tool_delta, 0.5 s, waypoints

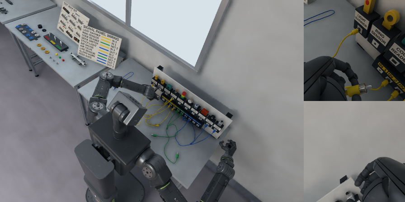R 558 999 508, -22 26 94, 97 0 23, 14, tips 14 21 91, 14 59 92, 5 36 63, -8 34 55, -18 32 50. L 193 1198 930, 68 73 -5, 44 -47 -77, 2, tips 14 -27 90, 19 -47 92, 5 -38 52, -8 -36 47, -18 -35 43. Base. Camera 1390, 10 79 60, 99 -13 0

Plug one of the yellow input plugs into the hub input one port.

R500500500500500500501t500500500i500500500m500500500r500500500l500500499 L482432605491520456498t504490495i498509495m500500500r499500500l500500500 B500500500
